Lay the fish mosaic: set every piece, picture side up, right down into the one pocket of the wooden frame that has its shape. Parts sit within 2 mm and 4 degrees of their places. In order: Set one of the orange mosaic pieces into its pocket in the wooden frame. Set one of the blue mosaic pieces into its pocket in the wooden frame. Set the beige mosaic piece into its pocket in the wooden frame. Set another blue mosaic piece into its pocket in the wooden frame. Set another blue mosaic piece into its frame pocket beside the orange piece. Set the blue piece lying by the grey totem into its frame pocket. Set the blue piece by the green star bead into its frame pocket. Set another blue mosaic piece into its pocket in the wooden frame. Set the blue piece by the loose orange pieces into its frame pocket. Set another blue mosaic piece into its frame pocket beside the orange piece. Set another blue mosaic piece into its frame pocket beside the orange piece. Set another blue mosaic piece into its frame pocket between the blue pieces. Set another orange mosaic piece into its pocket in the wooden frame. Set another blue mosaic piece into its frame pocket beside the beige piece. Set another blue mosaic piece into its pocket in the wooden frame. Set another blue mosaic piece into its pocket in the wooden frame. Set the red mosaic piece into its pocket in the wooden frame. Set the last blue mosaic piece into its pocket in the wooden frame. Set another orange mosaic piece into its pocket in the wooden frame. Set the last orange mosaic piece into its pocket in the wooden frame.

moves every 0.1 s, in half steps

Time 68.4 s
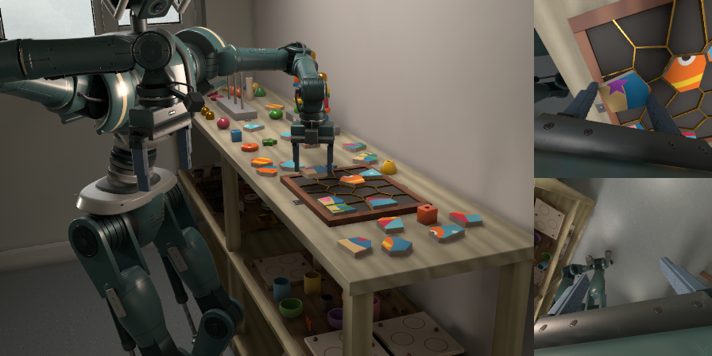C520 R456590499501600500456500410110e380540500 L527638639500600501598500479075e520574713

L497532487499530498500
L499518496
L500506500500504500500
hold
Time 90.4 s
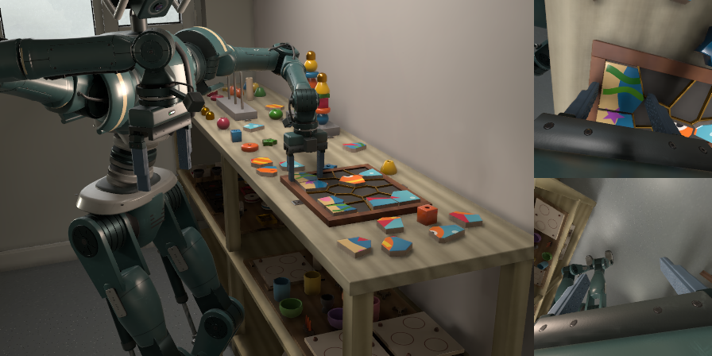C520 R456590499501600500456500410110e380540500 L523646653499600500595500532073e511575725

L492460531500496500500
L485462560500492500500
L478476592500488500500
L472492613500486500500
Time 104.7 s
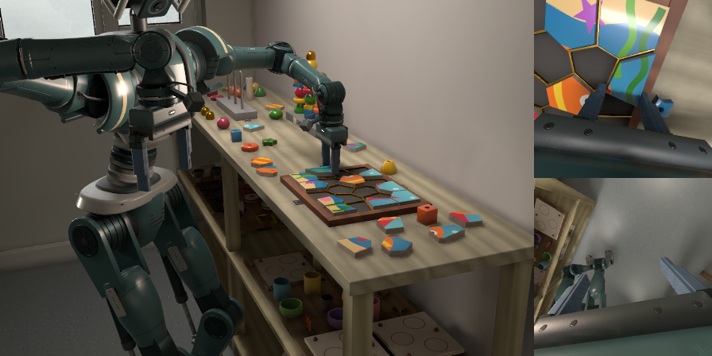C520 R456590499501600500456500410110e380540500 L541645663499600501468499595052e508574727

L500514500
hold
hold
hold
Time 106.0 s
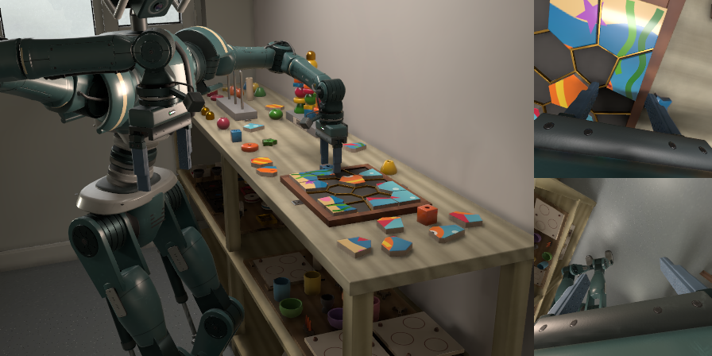C520 R456590499501600500456500410110e380540500 L541642663499600501467499594075e508574728

L488434529500476500500
L473452564500464500500
L459482600500456500500
L453498618500450500500
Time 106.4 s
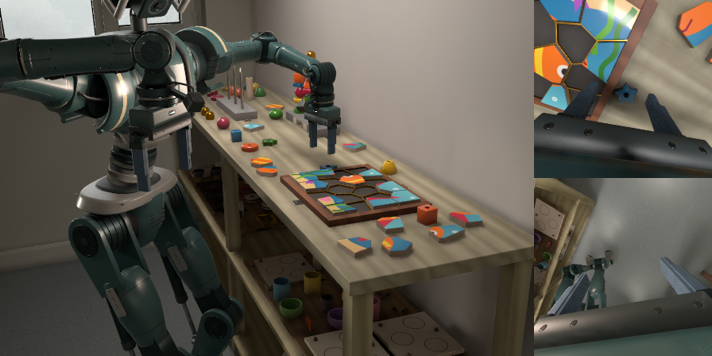C520 R456590499501600500456500410110e380540500 L535634679500600501443499582075e496568737

Re498500501 L452502622501450502500e383466557
L452500622501450502500e378472545
L452500619500450500500e381472533
L453500621500450500500e382468521
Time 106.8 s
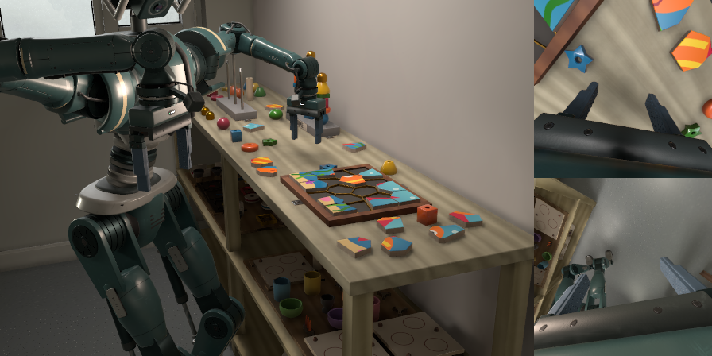C520 R456589499501600500456500410110e380540500 L525633704499600501417499556075e471561748

L453500621500450500500e388470511
L452502622501450502500e399476502
L452500619500450500500e410480495
L452500622501448502500e420486492
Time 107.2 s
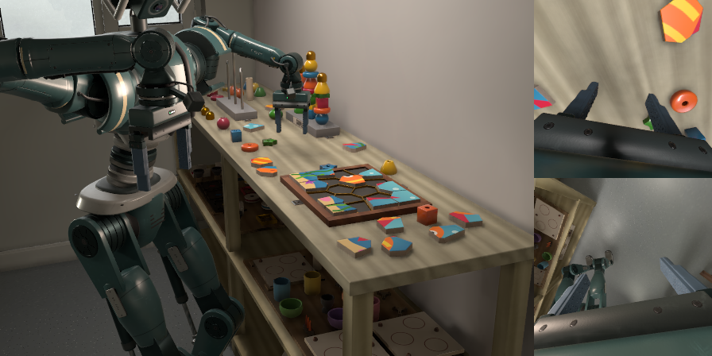C520 R456589499501600500456500410110e380540500 L515634729499600500403499522075e449556749

L453500621500450500500
L452500619500450500500
L452500619503450500500
L452500619503450500500e464502491
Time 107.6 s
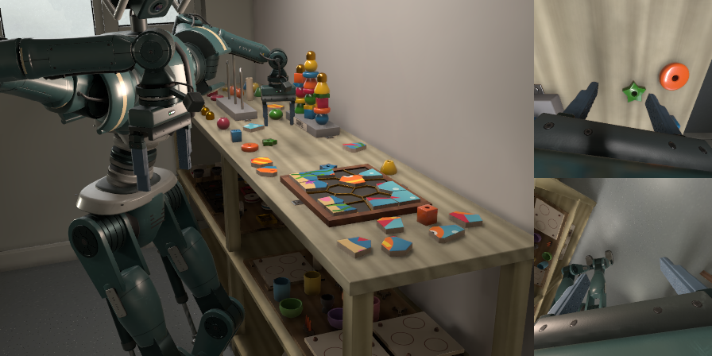C520 R455590499501600500456501410110e380540500 L505634754499600500401499486075e437553746

L453500621500450500500e471508493
L453500621500450500500e485510497
L453500621503450500500e494510500
L452500619503450500500e507514505
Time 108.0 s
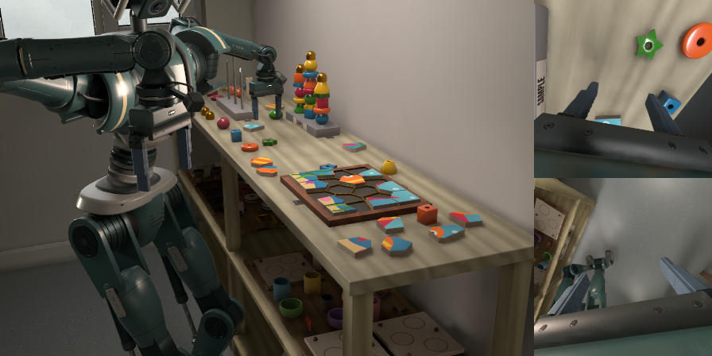C520 R456590499501600500456501410110e380540500 L495634780499600500413499451075e433555746

L453502618500450500500e516518507
L457502613500454500500e526522509
L460508602502458499500e534526513
L474528569503464500500e533528511
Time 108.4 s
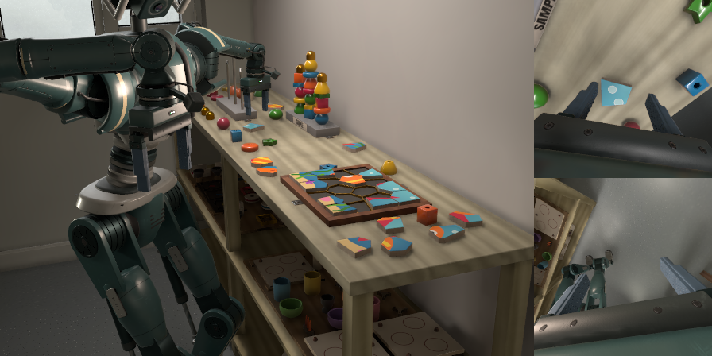C520 R456590499501600500456501410110e380540500 L486635802500600500433500426075e438560747

L489550536503472500500e525532508
L499550511501482502500
L501536504500488500500
L501518502
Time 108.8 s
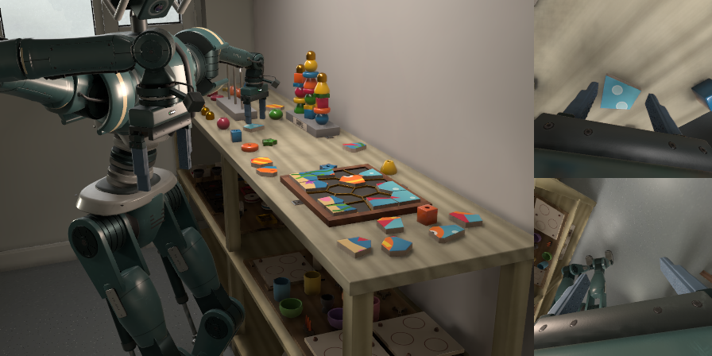C520 R456590499501600500456500410110e380540500 L485644805500600500443499418075e442565748

L500506500
hold
hold
L500506500
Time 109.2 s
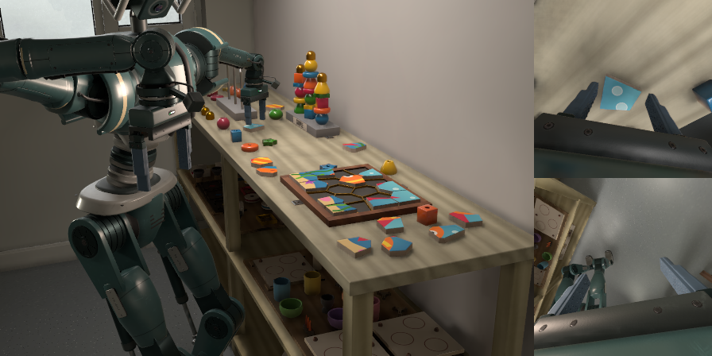C520 R456590499501600500456500410110e380540500 L485644805500600500443500418075e442566748

L500512500
L500520500
L500524500
L500520500
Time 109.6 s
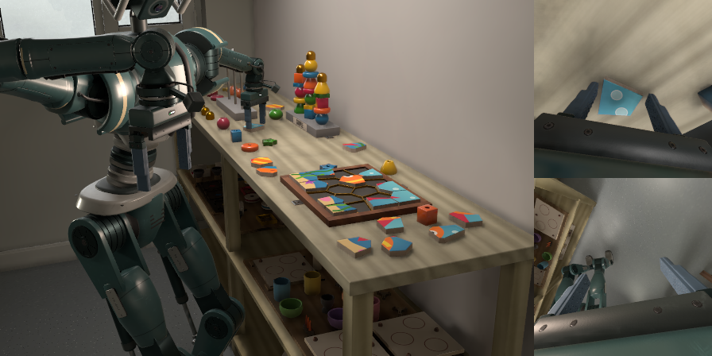C520 R456590499501600500456500410110e380540500 L485648805500600500443500418075e443568749

L500514500
hold
hold
L500500500
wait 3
L500500500500500500486
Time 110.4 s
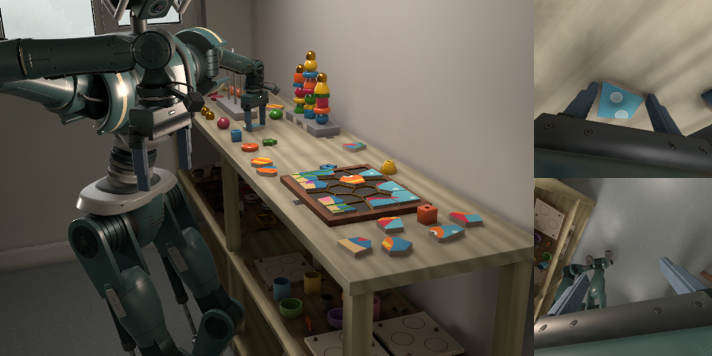C520 R456590499501600500456500410110e380540500 L485649805500600500443500418075e443569749

hold
hold
hold
hold
hold
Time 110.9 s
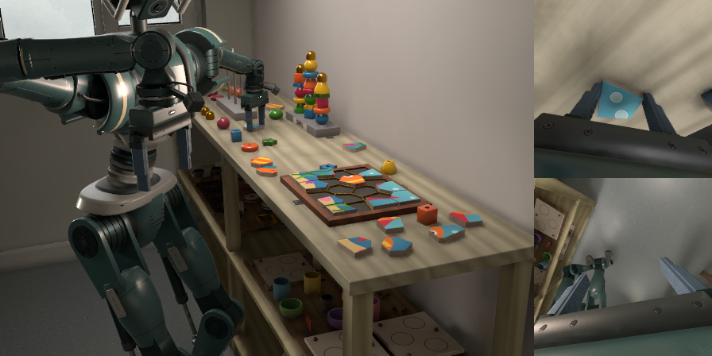C520 R456590499501600500456500410110e380540500 L485649805500600500443500418064e443569749

L500482500500504500500
L502460499500510500500
L507432489500528500500
L515416471500550500500e475458495
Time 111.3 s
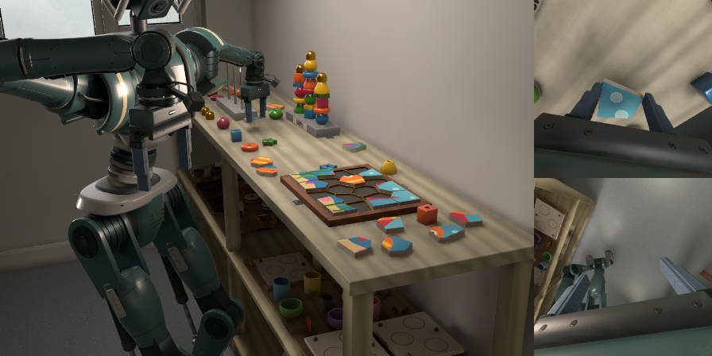C520 R456589499501600500456500410110e380540500 L486640803500600500432500427064e441564748

L535428439500568500500e468458490
L555454407500580500500e471470491
L566480386500584500500
L569494381498586501500
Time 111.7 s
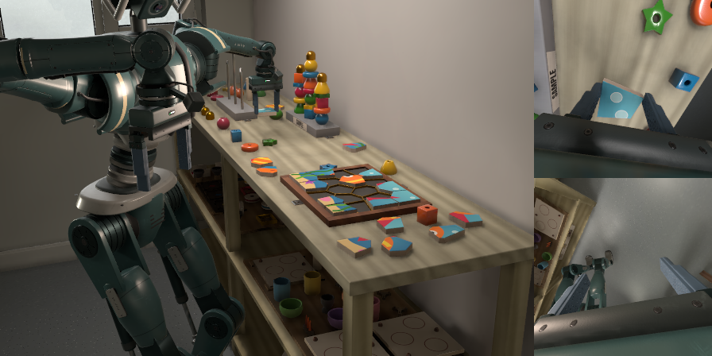C520 R456590499501600500456500410110e380540500 L498631784499600501403500475064e436557747

L569500381498586501500
L569502381497586500500e524502506
L568502379499586498500e531510508
L569500381499586498500e542510509
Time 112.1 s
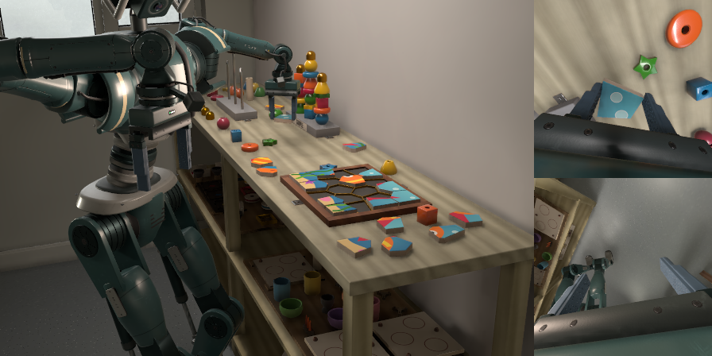C520 R456589499501600500456500410110e380540500 L512631759499600501407499538064e440556748

L569500381500586500500e557506509
L571498382500584500500e567510508
L569498381498584501500
L568498382497584500500
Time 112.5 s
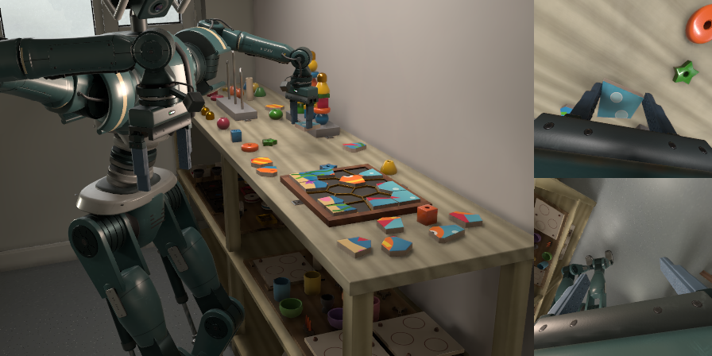C520 R456590499501600500456500410110e380540500 L526631734498600501446499584064e454558749

L569500381499586498500
L569500381500586500500
L569500381500586500500
L569500381499586498500
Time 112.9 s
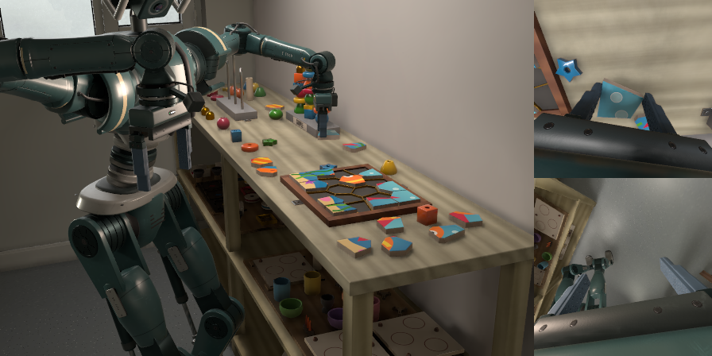C520 R456590499501600500456500410110e380540500 L541631709499600501506499600064e475562747

L569500381499584498500
L568500382500584500500
L566502386500582500500
L561510396499576498500e593524437
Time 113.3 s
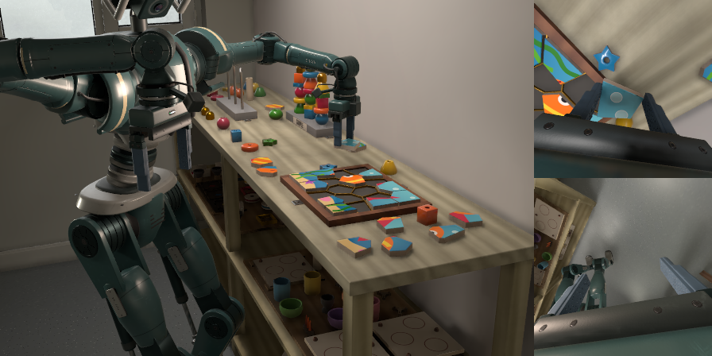C520 R456590499501600500456500410110e380540500 L555632685499600501562500579064e498569736

L548526417499566498500e570514446
L533542443499552498500e548516457
L518544472500534500500e523514478
L505536490500520500500
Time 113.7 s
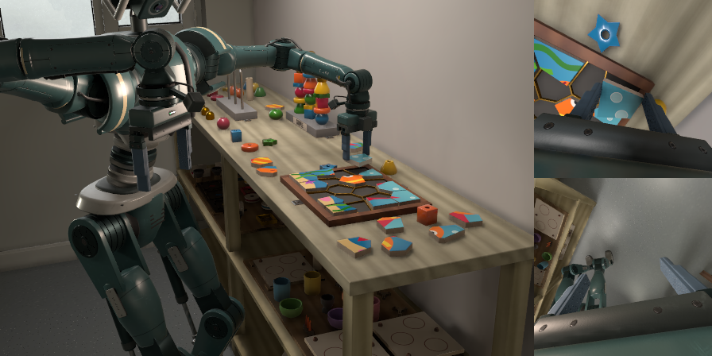C520 R456590499501600500456500410110e380540500 L561640675499600501584500554064e510572727

L502518499499510498500
hold
L500500500
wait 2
L500504500
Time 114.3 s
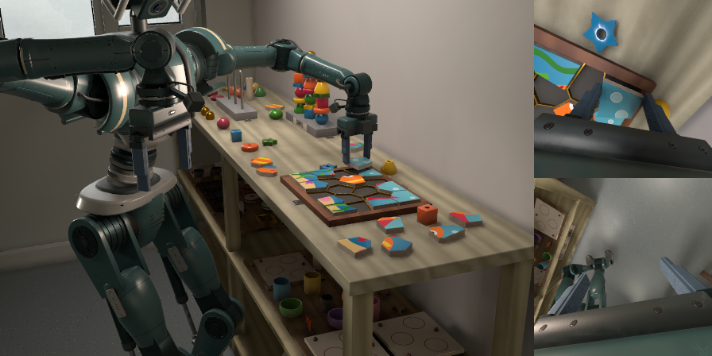C520 R456590499501600500456500410110e380540500 L561642674500600501586500552064e510573726

L500512500
L500520500
L500522500
L500518500
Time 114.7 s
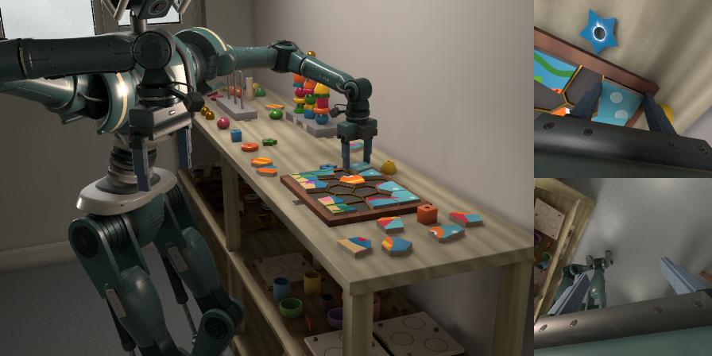C520 R456590499501600500456500410110e380540500 L561646674500600501586500552064e510573726

L500512500
L498506501
hold
hold
L500502500501500502510
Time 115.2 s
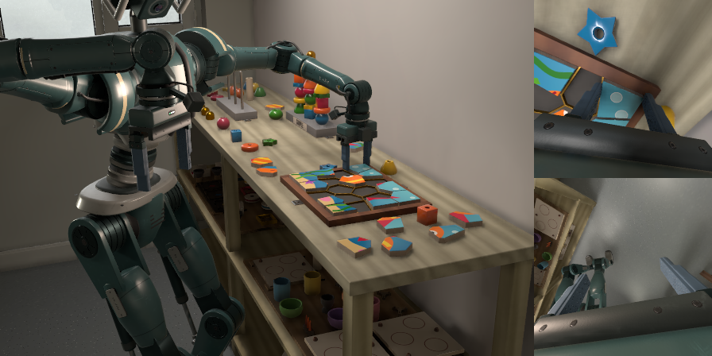C520 R456590499501600500456500410110e380540500 L561647674500600501586500552064e510574726

L500502500501500502508
hold
hold
hold
hold
